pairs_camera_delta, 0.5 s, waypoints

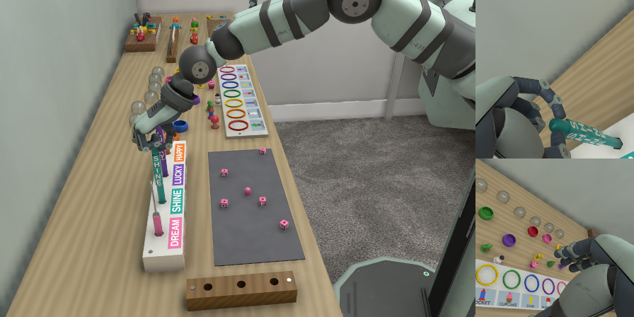R 86 -436 1167, 1 84 54, -89 -24 39, 81, tips 13 -10 103, 18 89 104, 3 90 105, -11 90 102. L -167 -13 818, 1 84 55, 95 -17 24, 1, tips 9 -29 90, 21 -47 92, 5 -38 60, -8 -35 53. Base. Camera 600, -1 -84 -54

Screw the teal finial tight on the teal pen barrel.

R: position x=+0 y=+0 z=+0 rotation rx=+0.1 ry=+0.0 rz=+0.0 | L: position x=-1 y=+1 z=+0 rotation rx=+0.0 ry=+0.1 rz=-0.1 grip=+4 thumb thumb_x=-4 thumb_y=+2 thumb_z=+0 index index_x=+3 index_y=-4 index_z=-1 middle middle_x=+0 middle_y=+0 middle_z=-1 ring ring_x=+0 ring_y=+0 ring_z=+0 | base forward=+0 left=+0 turn_left=-0.1
